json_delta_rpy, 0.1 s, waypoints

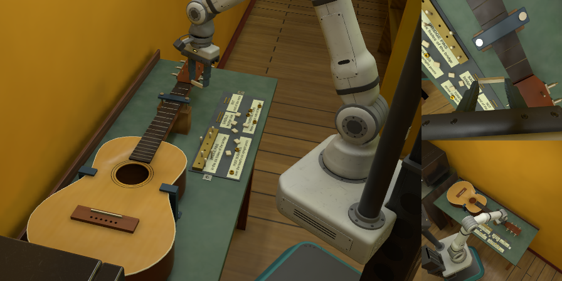R 552 90 147, -1 0 -100, 100 6 -1, 44. Base. Camera -341 1083 940, 51 -61 -61, -74 -67 5

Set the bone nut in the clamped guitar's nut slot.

{"arm": {"position": {"x": 37.6, "y": -6.4, "z": 2.9}, "rotation": {"roll": 0.0, "pitch": -0.1, "yaw": 13.7}, "grip": 0.31}, "base": {"forward": 0.4, "left": 0.0, "turn_left": 0.0}}
